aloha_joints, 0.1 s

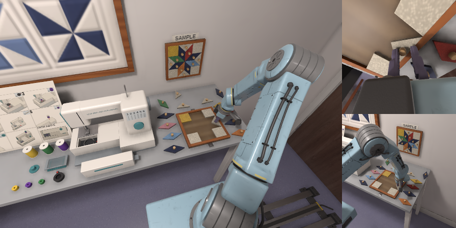R joints 49 48 23 109 -19 27 -75, 500 -233 35, 14 15 -98, 72 -69 0, 22. Torso joints 491. Camera 16 163 717, 65 -18 -74, -27 -96 0
[0.854, 0.837, 0.399, 1.908, -0.337, 0.477, -1.317, 0.30, 0.491]

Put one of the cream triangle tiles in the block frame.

[0.862, 0.810, 0.409, 1.917, -0.336, 0.497, -1.322, 0.30, 0.491]
